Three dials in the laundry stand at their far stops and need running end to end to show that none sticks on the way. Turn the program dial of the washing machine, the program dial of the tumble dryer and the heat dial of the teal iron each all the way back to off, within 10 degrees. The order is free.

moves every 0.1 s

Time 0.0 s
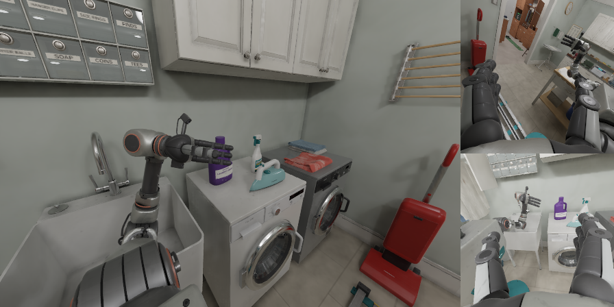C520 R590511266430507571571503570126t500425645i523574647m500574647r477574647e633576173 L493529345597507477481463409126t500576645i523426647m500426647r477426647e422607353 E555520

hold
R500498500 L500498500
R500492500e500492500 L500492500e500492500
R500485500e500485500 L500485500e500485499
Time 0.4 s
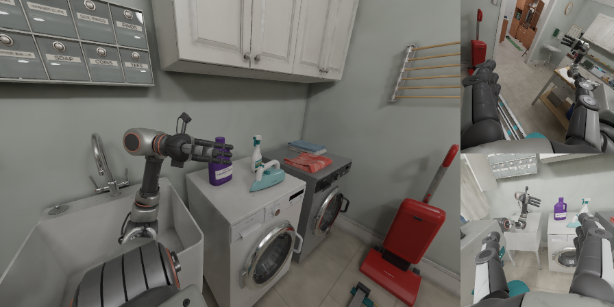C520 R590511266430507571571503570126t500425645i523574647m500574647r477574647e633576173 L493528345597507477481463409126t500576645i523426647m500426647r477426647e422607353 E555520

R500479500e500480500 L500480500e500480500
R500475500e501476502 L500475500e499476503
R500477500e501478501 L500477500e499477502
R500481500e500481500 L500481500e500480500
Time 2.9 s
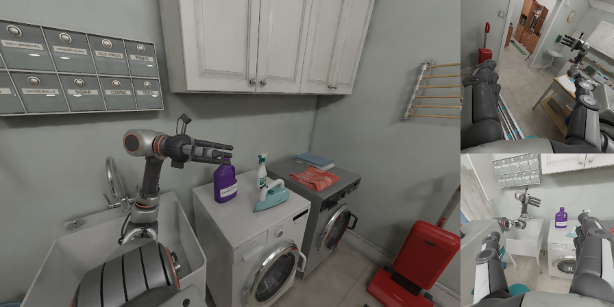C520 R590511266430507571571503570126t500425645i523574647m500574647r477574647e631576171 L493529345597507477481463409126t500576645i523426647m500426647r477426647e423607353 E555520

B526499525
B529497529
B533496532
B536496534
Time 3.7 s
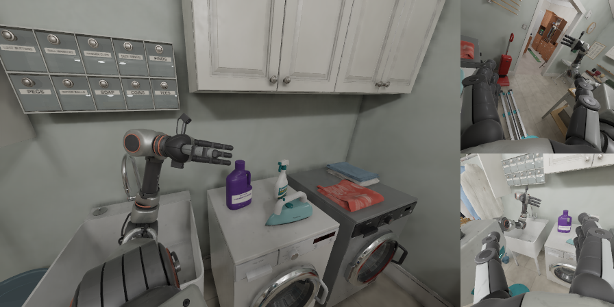C520 R590511266430507571571503570126t500425645i523574647m500574647r477574647e629576170 L493529345597507477481463409126t500576645i523426647m500426647r477426647e422607353 E555520

B552486546
B554482548
B556479550
B559477552
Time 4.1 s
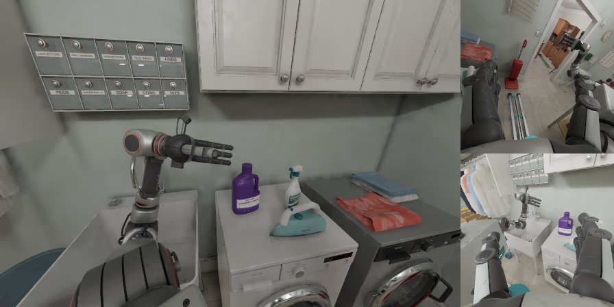C520 R590511266430507571571503570126t500425645i523574647m500574647r477574647e628576170 L493529345597507477481463409126t500576645i523426647m500426647r477426647e422607354 E555520

B560474553
B560470554
B561466556
B561463557
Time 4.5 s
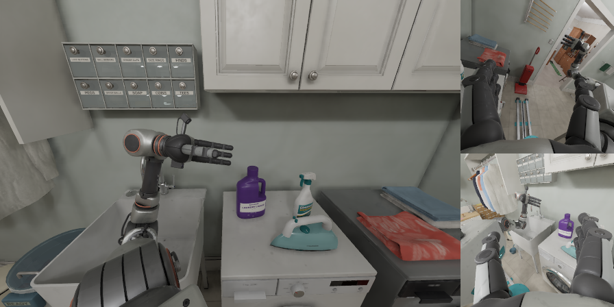C520 R590511266430507571571503570126t500425645i523574647m500574647r477574647e633576173 L493529345597507477481463409126t500576645i523426647m500426647r477426647e423607353 E555520

B560460557
B559457557
B557454557
B555451557
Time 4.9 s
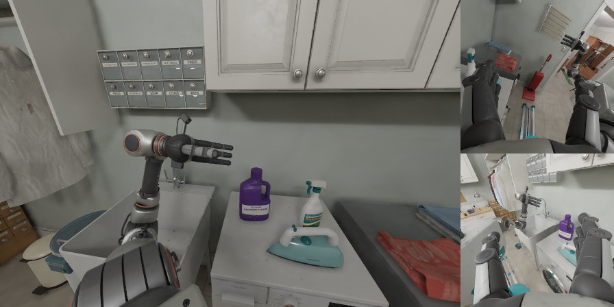C520 R590511266430507571571503570126t500425645i523574647m500574647r477574647e632576173 L493529345597507477481463409126t500576645i523426647m500426647r477426647e422607353 E555520

B553449557
B550448557
B546447556
B543445556
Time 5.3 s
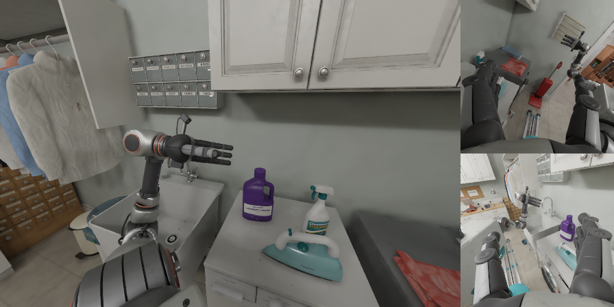C520 R590511266430507571571503570126t500425645i523574647m500574647r477574647e628576171 L493529345597507477481463409126t500576645i523426647m500426647r477426647e421607355 E555520

B540445555
B536446553
B531447551
B528448550
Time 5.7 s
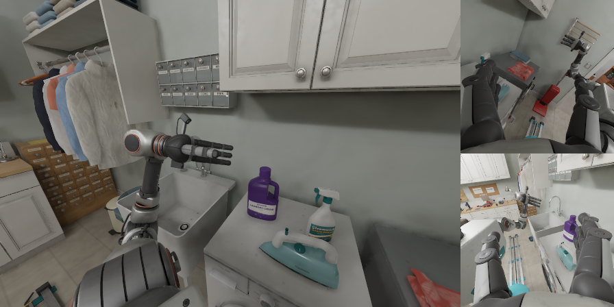C520 R590511266430507571571503570126t500425645i523574647m500574647r477574647e628576172 L493529345597507477481463409126t500576645i523426647m500426647r477426647e422607356 E555520

B526449549
B522451547
B518453544
B515456542
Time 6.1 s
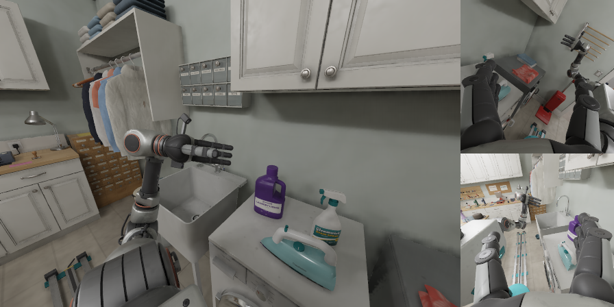C520 R590511266430507571571503570126t500425645i523574647m500574647r477574647e629576172 L493529345597507477481463409126t500576645i523426647m500426647r477426647e422607356 E555520

B514459540
B511462537
B508465534
B507468531
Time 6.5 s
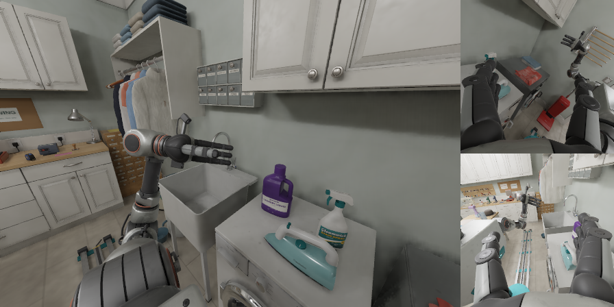C520 R590511266430507571571503570126t500425645i523574647m500574647r477574647e630576173 L493529345597507477481463409126t500576645i523426647m500426647r477426647e422606355 E555520

B506472528
B505475526
B503478523
B502482519
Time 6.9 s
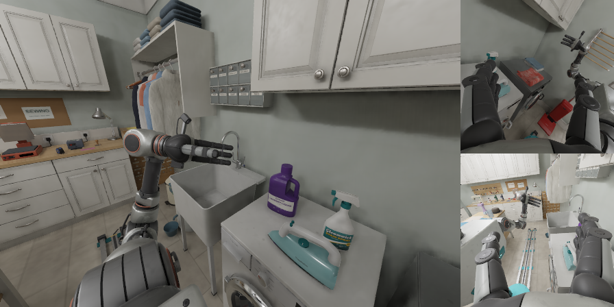C520 R590511266430507571571503570126t500425645i523574647m500574647r477574647e632576173 L493529345597507477481463409126t500576645i523426647m500426647r477426647e422606353 E555520

B502485516
B501488513
B501491509
B501495505
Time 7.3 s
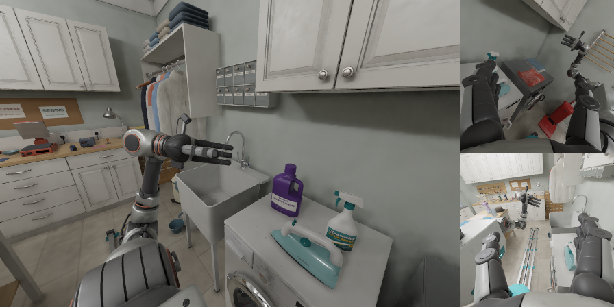C520 R590511266430507571571503570126t500425645i523574647m500574647r477574647e632576173 L493529345597507477481463409126t500576645i523426647m500426647r477426647e422606353 E555520

hold
hold
E499501
E485509
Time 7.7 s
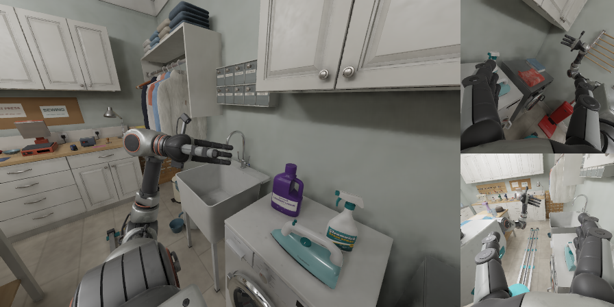C520 R590511266430507571571503570126t500425645i523574647m500574647r477574647e633576173 L493529345597507478482463409126t500576645i523426647m500426647r477426647e422606352 E554520

E459524
E425543
E395561
E374573
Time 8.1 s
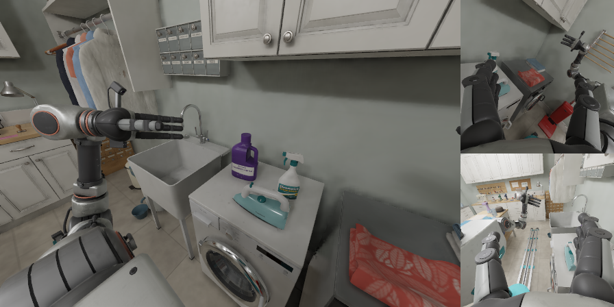C531 R573507296410507544544503590126t500425645i523574647m500574647r477574647e644572222 L455525339599507511513463408126t500576645i523426647m500426647r477426647e386603322 E535532

E367577
E374573
E396561
E429542
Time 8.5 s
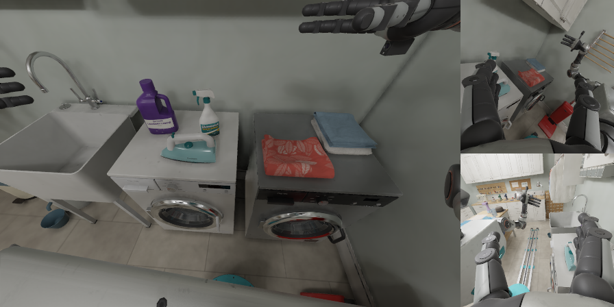C549 R531502328401507493493503600126t500425645i523574647m500574647r477574647e629567300 L408520307580507559557463427126t500576645i523426647m500426647r477426647e356598257 E505549

hold
hold
hold
hold
hold
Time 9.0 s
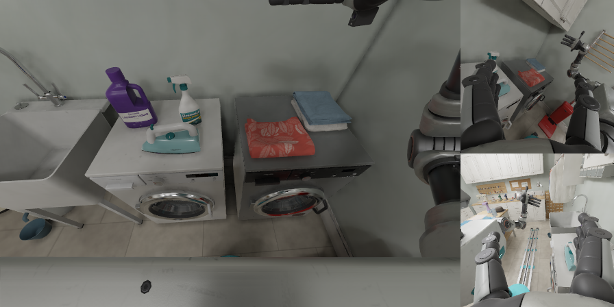C552 R523502332402507484484503599126t500425645i523574647m500574647r477574647e623566313 L402519299575507566563463432126t500576645i523426647m500426647r477426647e354597246 E500552

hold
hold
L501509506495498497500t500494500i500506500m500506500r500506500
L502519514490496494500t500489500i500511500m500511500r500511500
L503528522487494493500t500488500i500512500m500512500r500512500
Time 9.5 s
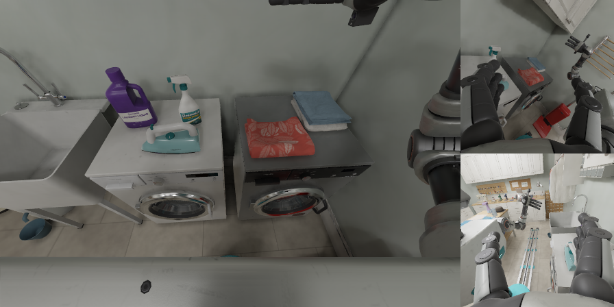C552 R523502332402507484484503599126t500425645i523574647m500574647r477574647e623566313 L402525303573509568563453439116t500568645i523434647m500434647r477434647e356599244 E500552

L504537527485492493500t500490500i500511500m500511500r500511500
L504545531485490494500t500493500i500511500m500511500r500511500
L504551533487489497500t500494500i500511500m500511500r500511500e515518480
L504554532491489501500t500494500i500511500m500511500r500511500
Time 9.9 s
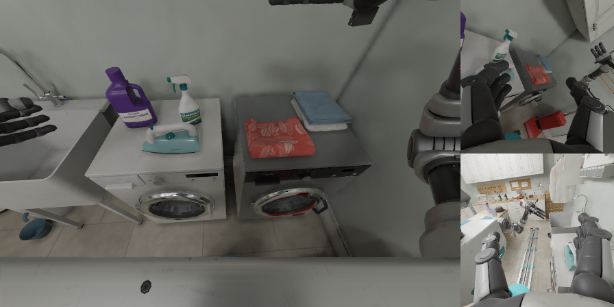C552 R523502332402507484484503599126t500425645i523574647m500574647r477574647e623566313 L404546318563519575567438460094t500559646i523448647m500448647r477448647e362607237 E500552

L502556530495489505500t500493500i500511500m500511500r500511500
L502557527499490509500t500492499i500511500m500511500r500511500
L502558524502491513500t500491499i500510500m500510500r500510500
L503560520505492517500t500491500i500505500m500505500r500505500
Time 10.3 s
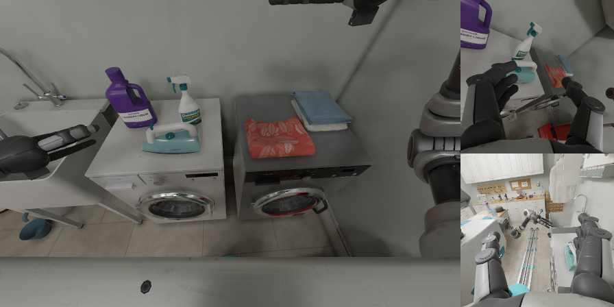C552 R523502332402507484484503599126t500425645i523574647m500574647r477574647e623566313 L405572329548527583581449470074t500551645i523460647m500460647r477460647e374619229 E500552

L504561515507493522500t500490500i500503500m500503500r500503500
L506562510508494526500t500490500e543519465
L507562505509495530500t500497500i500504500m500504500r500504500
L507562498509496534500i500501500m500501500r500501500
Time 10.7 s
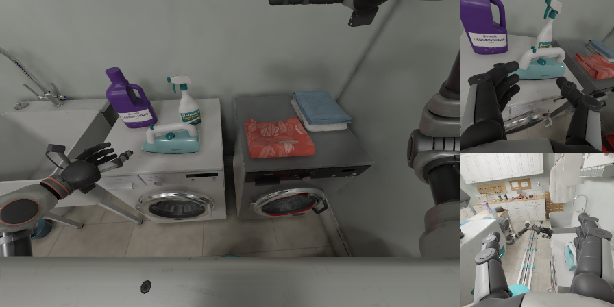C552 R523502332402507484484503599126t500425645i523574647m500574647r477574647e623566312 L407599333529531591596489473063t500543645i523462647m500462647r477462647e393628215 E500552

L508561492508496537500t500497500
L509560487508497539500t500492499i500503499m500503499r500503499
L510559483508498539500t500498500i500499500m500499500r500499500
L510559481508497537500t500499500i500499500m500499500r500499500e508473455
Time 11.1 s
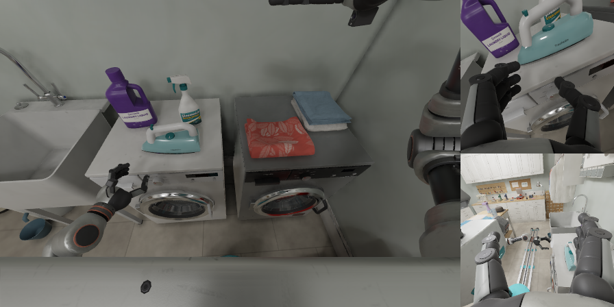C552 R523502332402507484484503599126t500425645i523574647m500574647r477574647e623566313 L411626328506529595586548480059t500539645i523463647m500463647r477463647e410623192 E500552

L510559482510496533500e493474468
L509557485511497526500
L507553489512497519500
L506545495512498513500
